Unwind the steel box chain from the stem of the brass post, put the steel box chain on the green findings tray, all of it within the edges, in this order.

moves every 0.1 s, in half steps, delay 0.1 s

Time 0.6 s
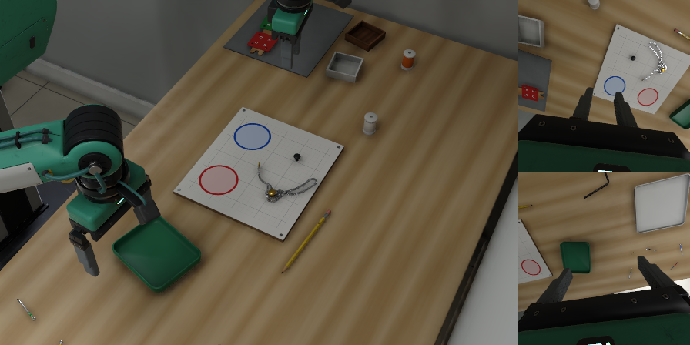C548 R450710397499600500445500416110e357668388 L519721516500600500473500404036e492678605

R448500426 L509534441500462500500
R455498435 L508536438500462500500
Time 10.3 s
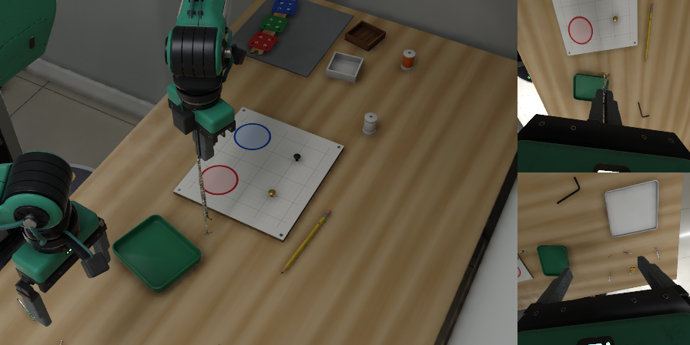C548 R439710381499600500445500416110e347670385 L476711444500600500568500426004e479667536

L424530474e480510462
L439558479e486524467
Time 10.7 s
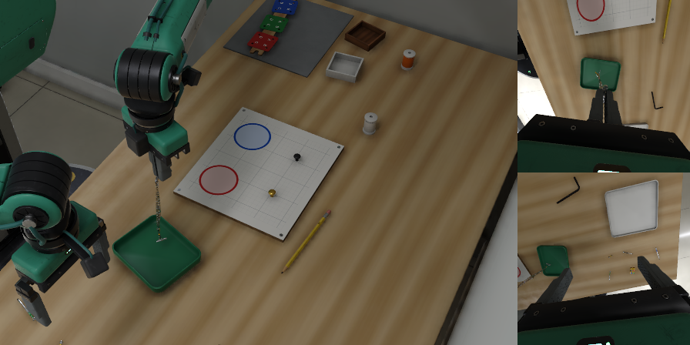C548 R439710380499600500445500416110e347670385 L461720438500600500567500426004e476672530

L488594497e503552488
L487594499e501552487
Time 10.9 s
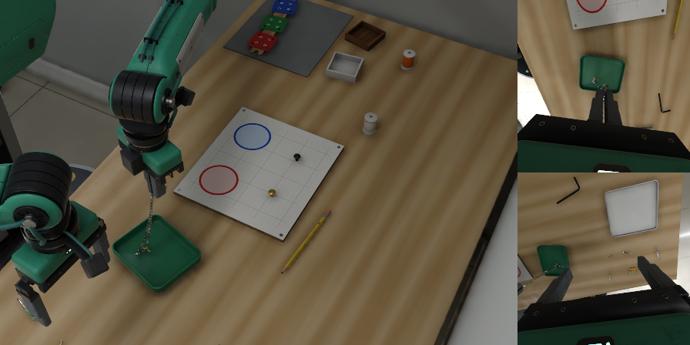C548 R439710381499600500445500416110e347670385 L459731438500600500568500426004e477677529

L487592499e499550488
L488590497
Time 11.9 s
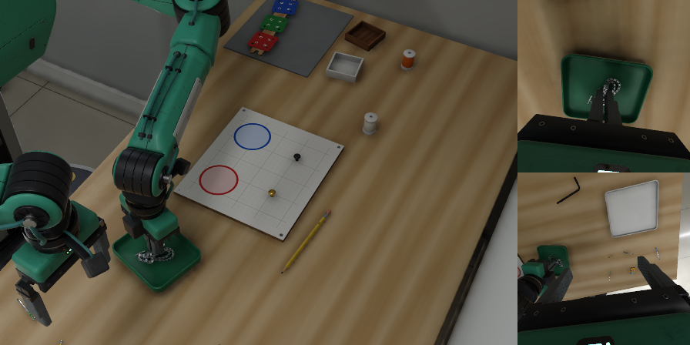C548 R439710381499600500445500416110e347670385 L455765435500600500568500426004e475695526

hold
hold
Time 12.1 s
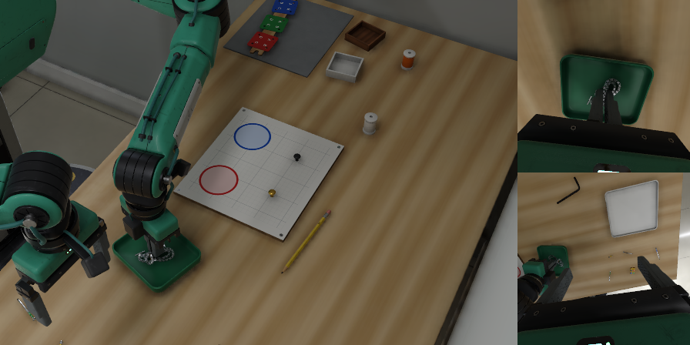C548 R439710381499600500445500416110e347670385 L455765435500600500568500426004e475695526

L499496502500500500524
hold
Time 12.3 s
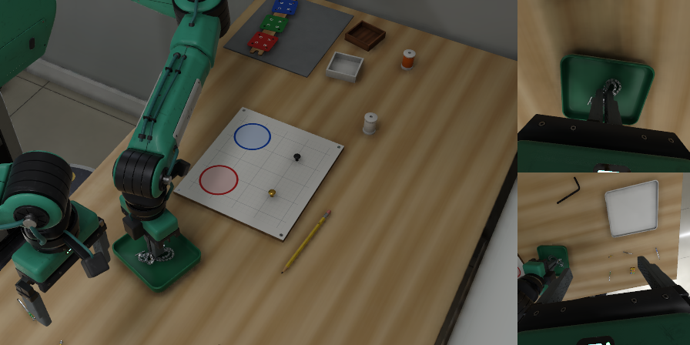C548 R439710381499600500445500416110e347670385 L455765436500600500568500426007e475695526

hold
hold
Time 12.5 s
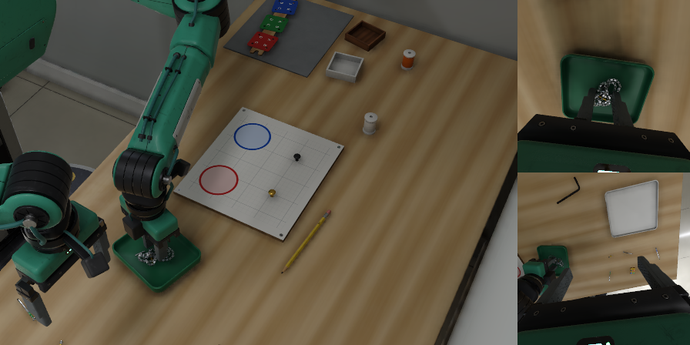C548 R439710381499600500445500416110e347670385 L455765435500600500568500426028e475695526

hold
L500490504e498488495
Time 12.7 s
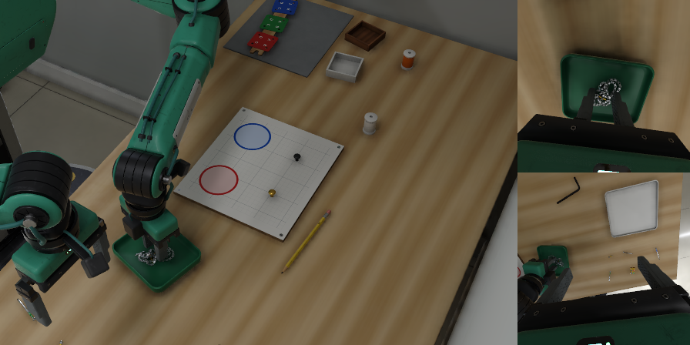C548 R439710381499600500445500416110e347670385 L455765435500600500568500426028e475695526

Re504496502 L500478504e499484497
L499458502
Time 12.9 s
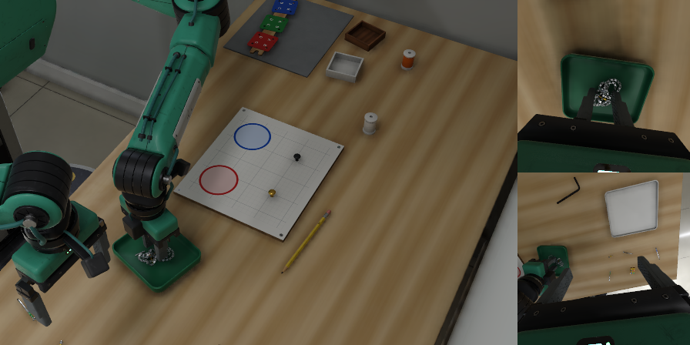C548 R439710381499600500445500416110e347670385 L455764436500600500568500426028e475693526

L499444502
L499428502
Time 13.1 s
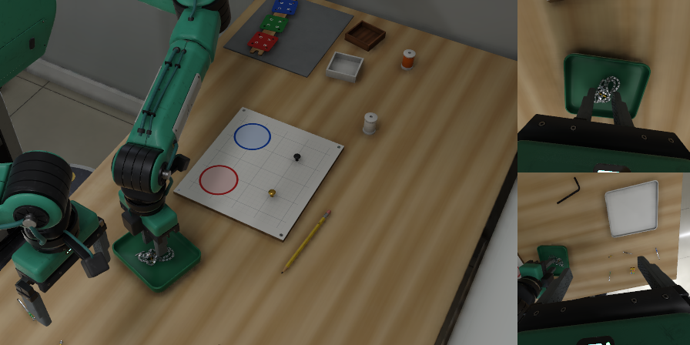C548 R439710381499600500445500416110e347669385 L455759435500600500568500426028e476690526

L501416503
L501422503e496460498
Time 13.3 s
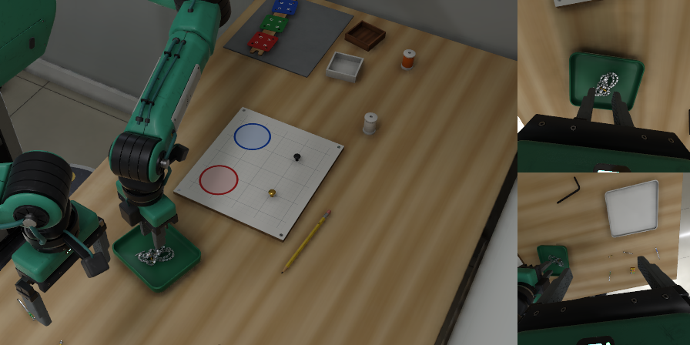C548 R439710381499600500445500416110e347669385 L455751435500600500568500426028e476686527

L499434502e495464498
L499454502
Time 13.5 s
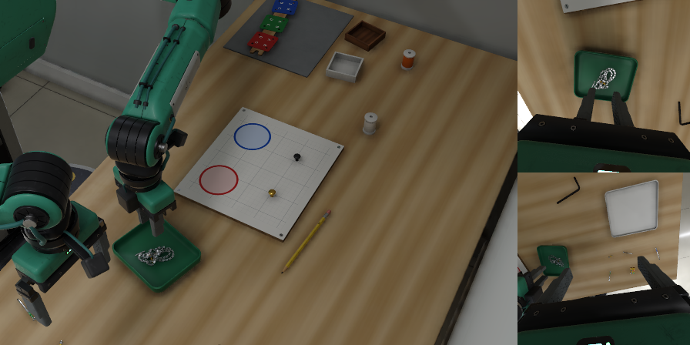C548 R439710381499600500445500416110e347669385 L455743436500600500568500426028e476681527

L498472504
hold
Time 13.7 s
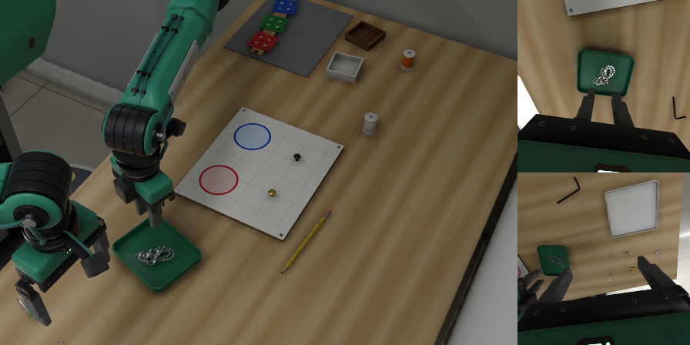C548 R439710381499600500445500416110e347669385 L455739435500600500568500426028e475680527

hold
L499498502
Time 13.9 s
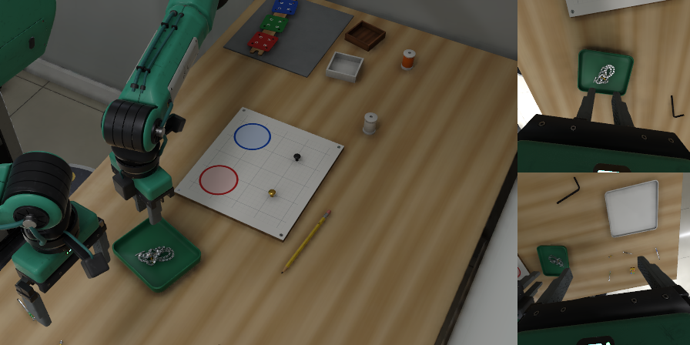C548 R439710380499600500445500416110e347669385 L455738436500600500568500426028e475679527

hold
hold
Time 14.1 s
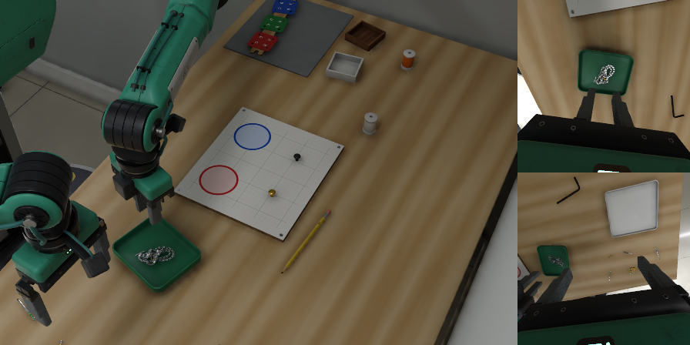C548 R439710381499600500445500416110e347669385 L455738435500600500568500426028e475679527

hold
hold
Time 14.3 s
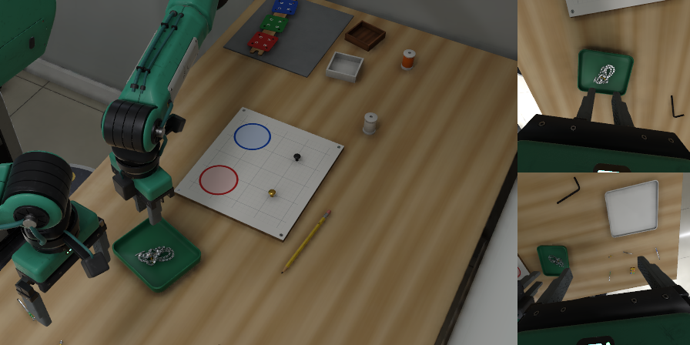C548 R439710381499600500445500416110e347669385 L455738435500600500568500426028e475679527

hold
hold
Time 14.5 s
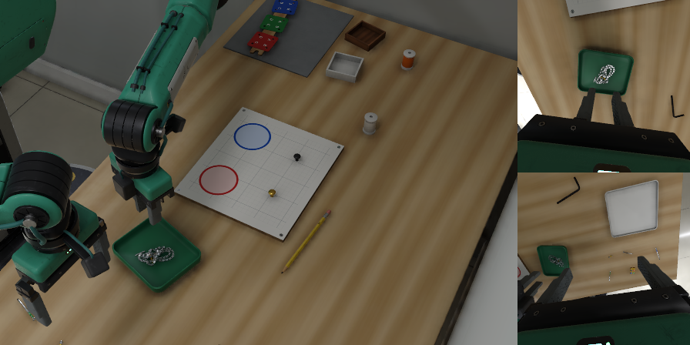C548 R439710381499600500445500416110e347669385 L455738435500600500568500426028e475679527

hold
hold
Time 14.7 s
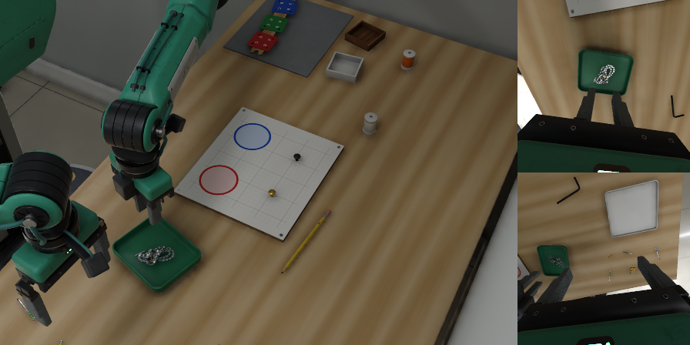C548 R439710381499600500445500416110e347669385 L455738435500600500568500426028e475679527

done
